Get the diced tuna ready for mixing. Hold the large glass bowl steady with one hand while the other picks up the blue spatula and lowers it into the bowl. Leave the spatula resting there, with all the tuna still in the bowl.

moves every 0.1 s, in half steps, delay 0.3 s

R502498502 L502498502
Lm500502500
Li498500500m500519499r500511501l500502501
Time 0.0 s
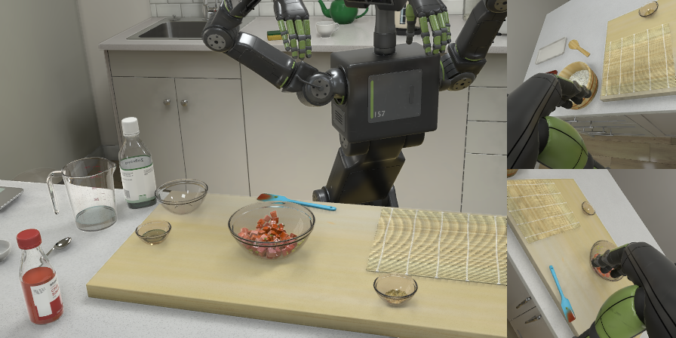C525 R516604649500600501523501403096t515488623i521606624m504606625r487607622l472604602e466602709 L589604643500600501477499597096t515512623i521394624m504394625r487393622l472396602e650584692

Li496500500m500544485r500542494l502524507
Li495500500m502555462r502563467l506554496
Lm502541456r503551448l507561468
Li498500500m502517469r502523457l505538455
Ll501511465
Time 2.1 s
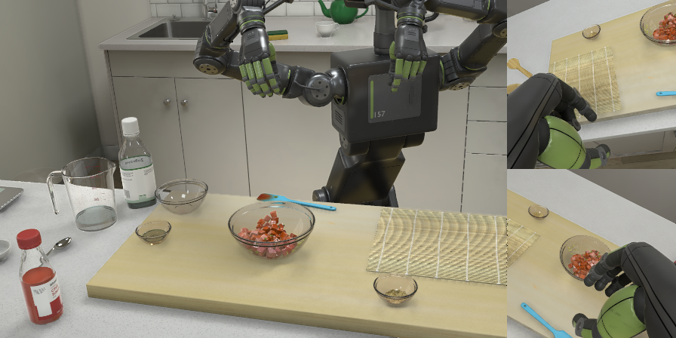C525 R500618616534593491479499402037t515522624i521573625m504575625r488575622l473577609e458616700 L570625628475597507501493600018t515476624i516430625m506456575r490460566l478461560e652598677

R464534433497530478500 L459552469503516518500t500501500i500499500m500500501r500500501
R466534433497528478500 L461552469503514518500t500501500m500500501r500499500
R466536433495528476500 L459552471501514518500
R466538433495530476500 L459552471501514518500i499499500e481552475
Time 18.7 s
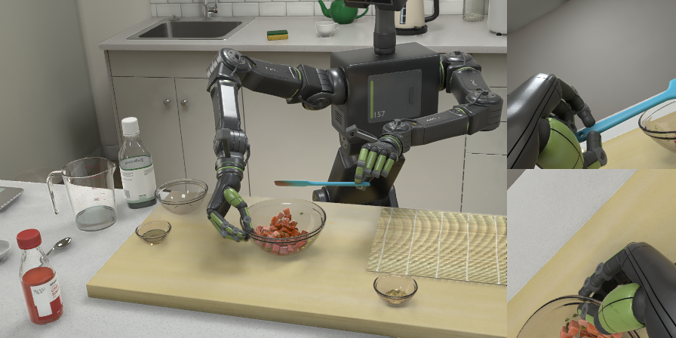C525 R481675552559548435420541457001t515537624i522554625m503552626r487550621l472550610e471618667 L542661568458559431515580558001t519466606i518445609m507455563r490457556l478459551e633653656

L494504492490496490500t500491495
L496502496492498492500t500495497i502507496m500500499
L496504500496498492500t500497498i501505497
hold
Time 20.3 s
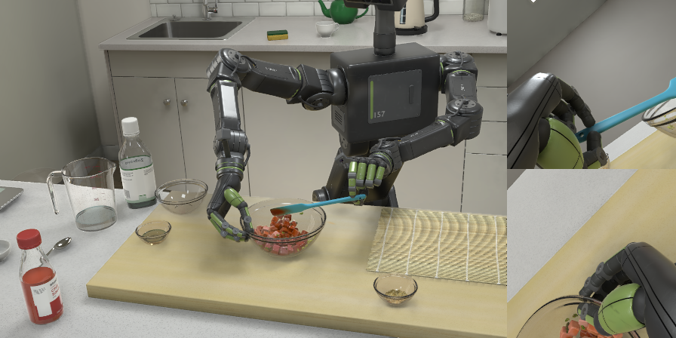C525 R481675552559548435420541457001t515537624i521554625m503552626r488551622l472550610e471618667 L539665562471550419526586544001t519466606i519445609m507455562r490457556l478459551e621658658

hold
L502498504
hold
hold
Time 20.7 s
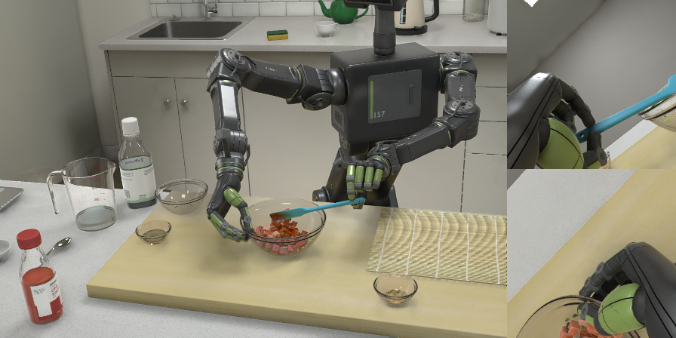C525 R481675552559548435420541457001t515537624i521554625m503552626r488551622l472550610e471618667 L539667561473549417528586542001t519466606i519445609m507455562r490457556l478459551e620659659

Lt500498499i501504498
Lt500499499i500502499
L502498504t500501500i500499500
Lt500504501i499497500
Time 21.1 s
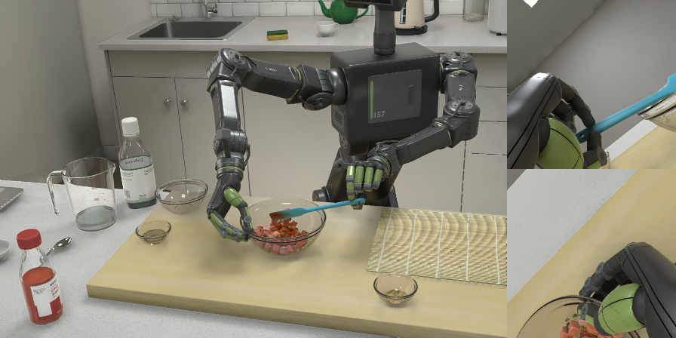C525 R481675552559548435420541457001t515537624i521554625m503552626r488551622l472550610e471618667 L539667561473549417528586542001t519466606i519445609m507455562r490457556l478459551e620659659

Lt500506501i499495499
Lt498515500i498482499m500501505r500502504l500501501
Lt498508498i498484499m500501506r500501503l501502505
Lt498506499m500500506r500502507l501501504
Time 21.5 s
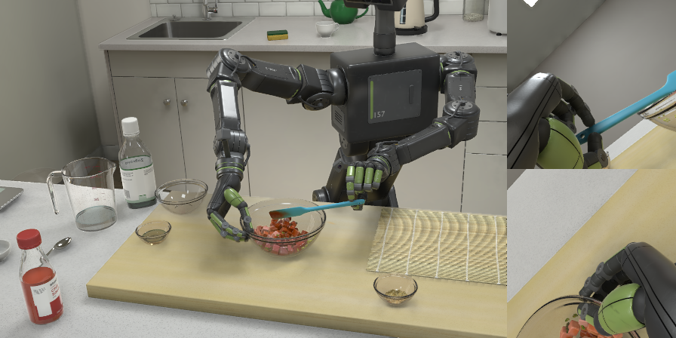C525 R481675552559548435420541457001t515537624i521554625m503552626r488551622l472550610e471618667 L539667561473549417529586542005t519469607i518443609m507455562r490457556l478459551e620659659

Lm499500506r500500504
Lm499500505r500500504l500500502
Lm500501505r500500502
Li500501500r500500502l500500502
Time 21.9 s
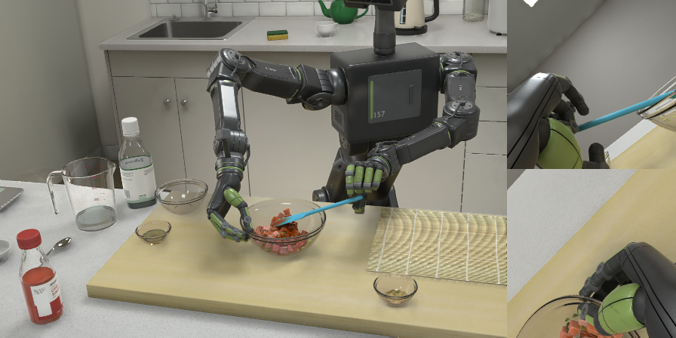C525 R481675552559548435420541457001t515537624i521554625m503552626r488551622l472550610e471618667 L539667561473549417529586542023t517479606i516426608m507455568r490459561l478460555e620659659

Lr500500502l500500502
hold
L502494504r500501501
Lr500501501l501500501
L502492504
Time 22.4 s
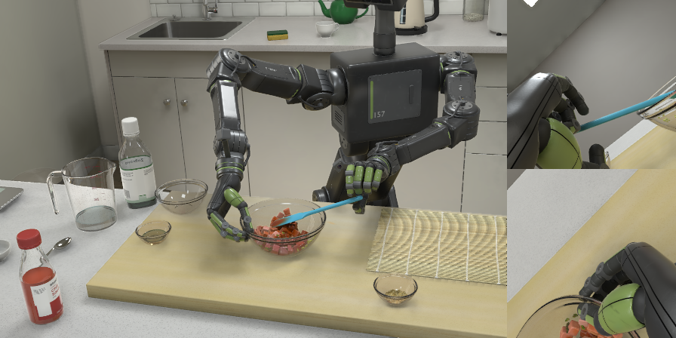C525 R481675552559548435420541457001t515537624i521554625m503552626r488551622l472550610e471618667 L539667561473549417529586542023t517480606i516427608m506456574r490459565l478460558e620659659

hold
L504492504
hold
hold
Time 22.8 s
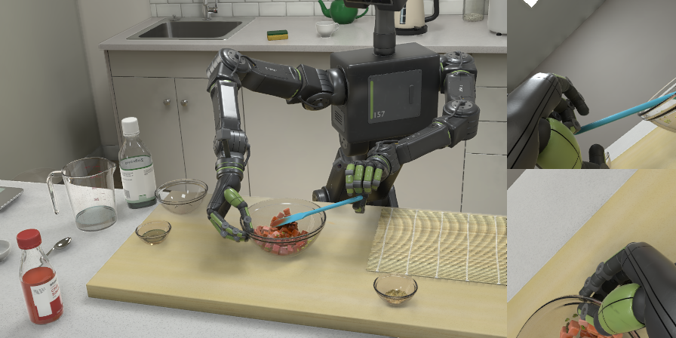C525 R481675552559548435420541457001t515537624i521554625m503552626r488551622l472550610e471618667 L539667561473549417528586542023t517480606i516427608m507456574r490460566l479460559e620659659

hold
Rt500504499i500498499m501498499 L504494512t499504500i499496500
Rt500501500i500499500m500499500 L507490518
Rt500498500i500502500m500502500r500502500l500502500 L509484522
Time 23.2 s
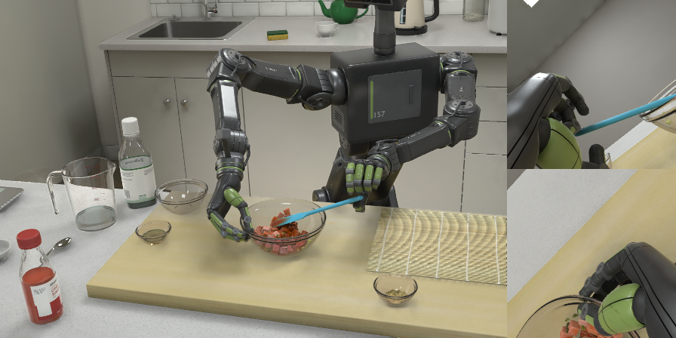C525 R481675552559548435420541457001t515537624i521554625m503552626r488551622l472550610e471618667 L539666561473549417529586542023t517480606i516427608m507456574r490460566l479460559e620659659

Rt500496500i500504500m499504500r500504500l500505500 L511480524
Rt500490500i500510500m500512500r500512500l500511500 L511476530e524484495
R502496504t500482500i500519500m500521500r500523501l499523500 L513472534e528480495
R498490504t500486500m501516499r500519500l500522500 L515464540e532478495
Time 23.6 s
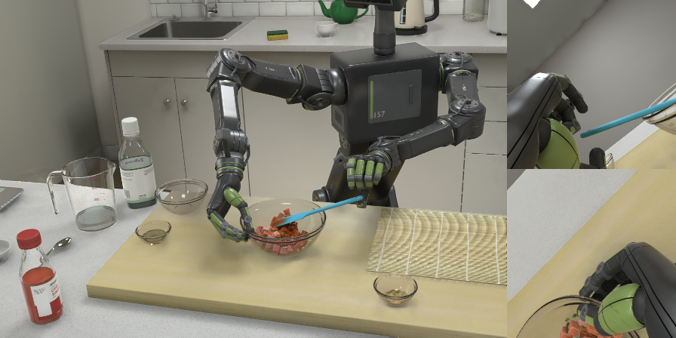C525 R481675552559548435420541457004t515536624i521555625m503553626r488552622l472551610e471618668 L540664564473550417528586542028t516483607i516423608m507456574r490460566l479460559e623658658

R496480502i500510500m501511499 L517460543e532478495
R494470502r500504499l501507499 L519454543e534470497
R490464504 L519452541
R486454508 L519452537
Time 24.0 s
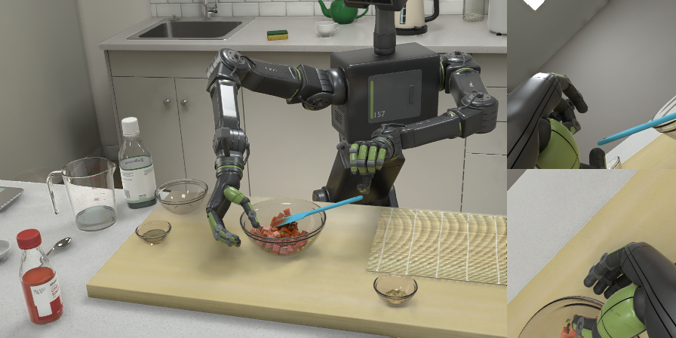C525 R480674552559548435420541457038t515520624i521573625m504572626r488573622l472574610e471618668 L542658571474550417529586542028t516483607i516423608m507456574r490460566l479460559e630654657

R482444513 L517454533
R479434521 L515460528
R479432527 L513466522
R483440531 L509476518
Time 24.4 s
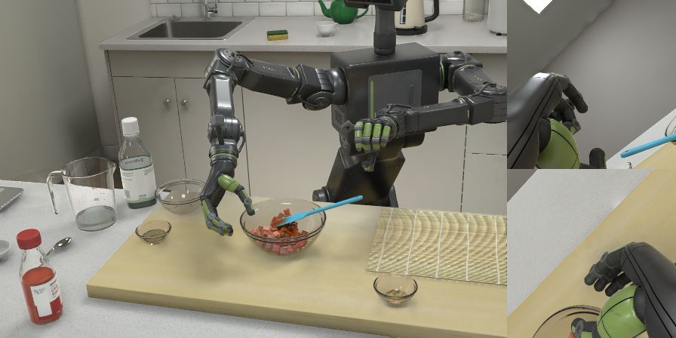C525 R477665553559548435420541457042t515518624i521575625m504575625r488575621l472578609e469618670 L546649579474550417528586543028t516483607i516423608m507456574r490460566l479460559e638648656

R487452530500502500500 L506482512e504484502
R491466524 L504490506498500500500
R495476518
hold
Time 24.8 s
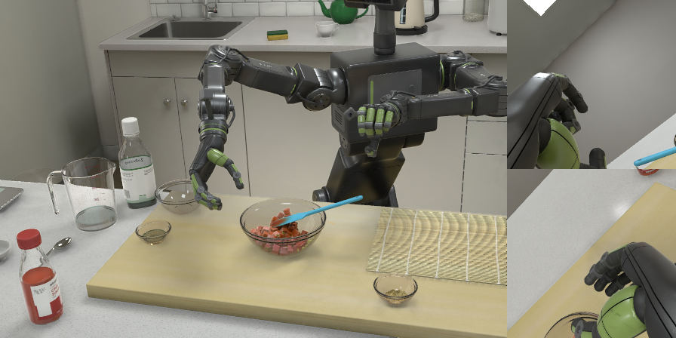C525 R473653558559548435419541457042t515518624i521575625m504575625r488575621l472578609e466617676 L548643583474550417529586543028t516483607i516423608m507456574r490460566l479460559e642644656

R502494504
L502498504
hold
hold
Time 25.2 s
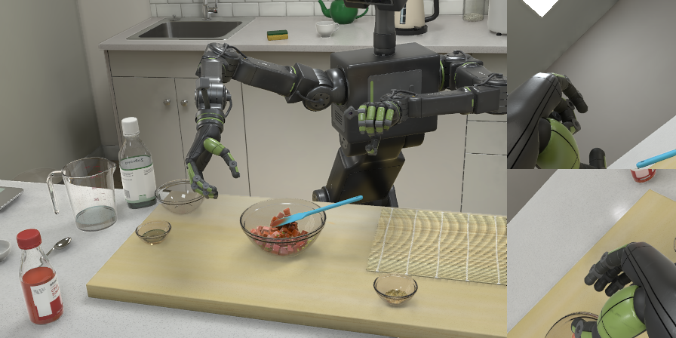C525 R472649560559548435419541458042t515518624i521575625m504575625r488575621l472578609e465616679 L548642583474549417529586542028t516483607i516423608m507456574r490460566l479460559e642643657

hold
hold
hold
hold
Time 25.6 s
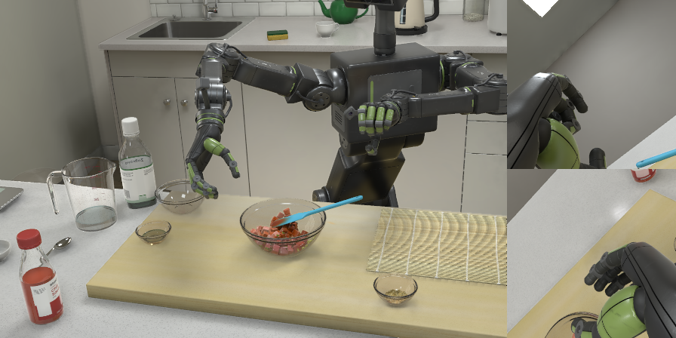C525 R472649560559548435419541457042t515518624i521575625m504575625r488575621l472578609e465616679 L548643584474549417529586542028t516483607i516423608m507456574r490460566l479460559e642643657

hold
hold
hold
hold
